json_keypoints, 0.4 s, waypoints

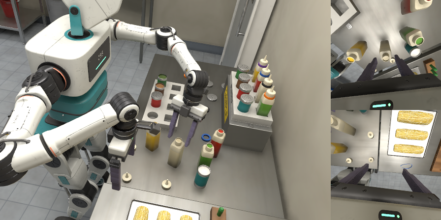R 360 -345 1058, 0 0 -100, 0 -100 0, 128. L 505 -105 995, -8 -24 -97, 94 -33 0, 66. Base. Camera 526 -849 1780, -9 75 -66, 97 21 11
{"right": {"points": [359.6, -344.7, 1177.6, 359.6, -270.7, 1057.6, 359.6, -418.7, 1057.5]}, "left": {"points": [514.6, -75.2, 1110.6, 545.1, -118.7, 994.7, 464.1, -90.4, 994.5]}, "base": [0.0, 0.0, 0.000]}

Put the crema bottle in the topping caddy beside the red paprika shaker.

{"right": {"points": [360.0, -344.7, 1177.4, 359.9, -270.6, 1057.4, 359.9, -418.6, 1057.4]}, "left": {"points": [514.8, -76.0, 1055.5, 545.7, -119.5, 939.8, 464.7, -91.3, 939.3]}}
